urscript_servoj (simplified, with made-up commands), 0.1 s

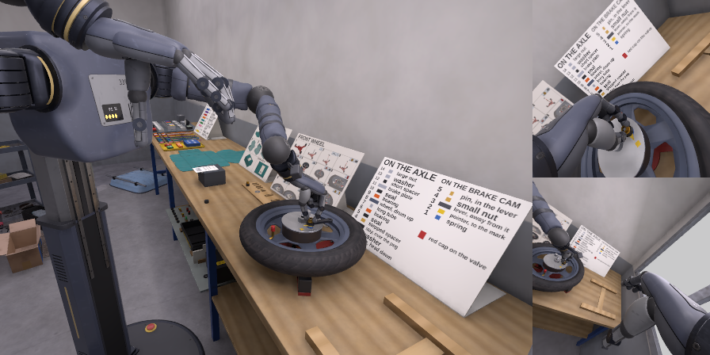R joints 87 79 -62 126 91 -59 15, 469 -241 459, 21 15 -97, 79 55 26, 96, tips 15 -11 124, 21 103 125, 4 105 126, -13 105 122, -28 103 103. L joints 78 31 -103 94 41 -81 108, 590 161 149, 0 0 -100, -84 -55 0, 0, tips 7 -38 124, 24 -55 126, 7 -44 69, -10 -41 62, -22 -41 55. Torso joints 806. Base. Camera 694 -568 523, -29 89 -34, 95 32 2
right: servoj([1.5112, 1.3827, -1.0900, 2.1984, 1.5934, -1.0362, 0.2682])
right: rq_move(0)
right: set_thumb([0.015, -0.011, 0.124])
right: set_index([0.021, 0.103, 0.125])
right: set_middle([0.004, 0.105, 0.126])
right: set_ring([-0.013, 0.105, 0.122])
right: set_little([-0.028, 0.103, 0.103])
left: servoj([1.3663, 0.5342, -1.7951, 1.6343, 0.7202, -1.4202, 1.8866])
left: rq_move(255)
left: set_thumb([0.007, -0.038, 0.124])
left: set_index([0.024, -0.055, 0.126])
left: set_middle([0.007, -0.044, 0.069])
left: set_ring([-0.010, -0.041, 0.062])
left: set_little([-0.022, -0.041, 0.055])
set_torso([0.806])
set_base([0.000, 0.000, 0.0000])

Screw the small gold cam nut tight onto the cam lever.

right: set_thumb([0.015, -0.011, 0.123])
right: set_index([0.021, 0.105, 0.125])
right: set_ring([-0.013, 0.106, 0.122])
right: set_little([-0.027, 0.103, 0.103])
left: servoj([1.3661, 0.5347, -1.7953, 1.6337, 0.7200, -1.4191, 1.8858])
left: set_thumb([0.002, -0.036, 0.124])
left: set_index([0.027, -0.056, 0.126])
left: set_middle([0.007, -0.044, 0.068])
